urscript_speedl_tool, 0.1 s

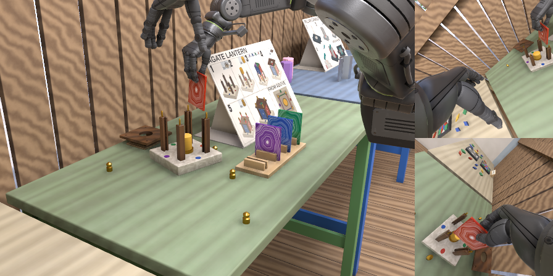R -31 265 1133, -8 99 7, -77 -1 -64, 1, tips 13 31 105, 19 46 105, 6 44 105, -8 35 48, -18 35 43. L -51 117 759, 0 100 0, 84 0 -54, 81, tips 13 10 103, 18 -89 104, 3 -90 105, -11 -90 102, -24 -88 86. Base. Camera 502, 0 36 93, 100 1 0

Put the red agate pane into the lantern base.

speedl(in_tool([0.002, 0.008, 0.036, 0.00, 0.00, 0.00]), a=5) # right
rq_move(255) # right
set_thumb([0.000, 0.000, 0.000]) # right
set_index([0.000, 0.000, 0.000]) # right
set_middle([0.000, 0.000, 0.000]) # right
set_ring([0.000, 0.000, 0.000]) # right
set_little([0.000, 0.000, 0.000]) # right
speedl(in_tool([0.000, 0.000, 0.000, 0.00, 0.00, 0.00]), a=5) # left
rq_move(0) # left
set_thumb([0.000, 0.000, 0.000]) # left
set_index([0.000, 0.000, 0.000]) # left
set_middle([0.000, 0.000, 0.000]) # left
set_ring([0.000, 0.000, 0.000]) # left
set_little([0.000, 0.000, 0.000]) # left
set_base([0.000, 0.000, 0.00])
